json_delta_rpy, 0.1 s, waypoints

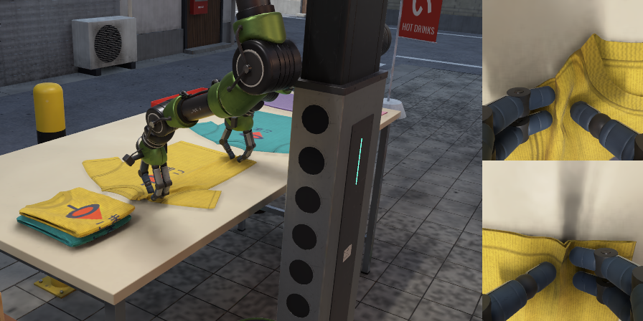R 287 -197 16, 0 5 -100, -98 -19 -1, 12, tips 0 -14 142, 12 14 144, -12 15 144. L 296 167 16, 0 -5 -100, 97 -24 2, 13, tips 0 15 143, 12 -15 144, -12 -15 145. Base. Camera -601 1137 603, 51 -78 -35, -83 -56 4

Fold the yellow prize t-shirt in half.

{"right": {"position": {"x": 0.5, "y": -0.1, "z": -3.3}, "rotation": {"roll": -0.1, "pitch": 0.1, "yaw": 0.6}, "grip": 0.01, "thumb": {"thumb_x": 0.0, "thumb_y": 4.3, "thumb_z": -0.7}, "index": {"index_x": 0.0, "index_y": -4.8, "index_z": 0.2}, "middle": {"middle_x": 0.0, "middle_y": -4.7, "middle_z": 0.1}}, "left": {"position": {"x": 0.4, "y": -0.3, "z": -1.9}, "rotation": {"roll": 0.3, "pitch": 0.0, "yaw": 0.0}, "grip": 0.00, "thumb": {"thumb_x": 0.0, "thumb_y": -8.3, "thumb_z": -2.0}, "index": {"index_x": 0.0, "index_y": 7.7, "index_z": -1.0}, "middle": {"middle_x": 0.0, "middle_y": 8.2, "middle_z": -1.3}}, "base": {"forward": 0.0, "left": 0.4, "turn_left": 0.0}}
